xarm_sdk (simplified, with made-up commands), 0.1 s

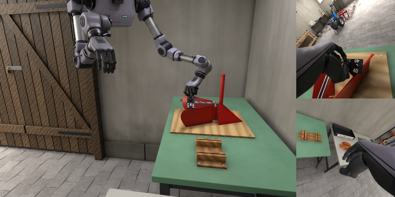R 475 -290 395, 0 -1 -100, 100 0 0, 27, tips 15 26 125, 22 68 126, 5 68 125, -13 68 121, -33 69 109. L 402 346 130, 1 0 -100, 22 98 1, 4, tips 14 -33 108, 22 -59 109, 5 -44 63, -12 -42 56, -28 -40 51. Base. Camera 1238 -679 516, -75 59 -29, 62 78 -3
right.set_servo_cartesian([474.5, -289.8, 395.0, -179.9, 0.3, 89.9])
right.set_gripper_position(239)
right.move_thumb(14.6, 25.8, 124.7)
right.move_index(22.3, 67.6, 125.6)
right.move_middle(5.0, 67.9, 125.5)
right.move_ring(-12.7, 68.4, 121.4)
right.move_little(-32.6, 68.5, 108.9)
left.set_servo_cartesian([402.0, 346.3, 129.7, 179.6, 0.6, 167.2])
left.set_gripper_position(32)
left.move_thumb(13.8, -33.1, 107.6)
left.move_index(22.0, -59.1, 109.3)
left.move_middle(5.0, -44.3, 63.0)
left.move_ring(-11.7, -42.3, 56.1)
left.move_little(-27.7, -39.9, 51.0)
base.move(0.0, 0.0, 0.0)

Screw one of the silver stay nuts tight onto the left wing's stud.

right.set_servo_cartesian([474.1, -290.0, 394.9, -179.9, 0.2, 89.9])
right.set_gripper_position(243)
right.move_thumb(14.8, 25.8, 124.7)
right.move_index(22.6, 68.2, 125.6)
right.move_ring(-13.0, 68.6, 121.9)
right.move_little(-32.8, 68.1, 108.9)
left.set_servo_cartesian([399.2, 344.3, 129.8, 179.7, 0.0, 139.2])
left.set_gripper_position(0)
left.move_thumb(16.6, -41.5, 104.3)
left.move_index(21.0, -49.4, 104.3)
left.move_ring(-11.6, -42.4, 56.0)
left.move_little(-27.5, -40.0, 50.9)
base.move(0.1, 0.0, 0.0)
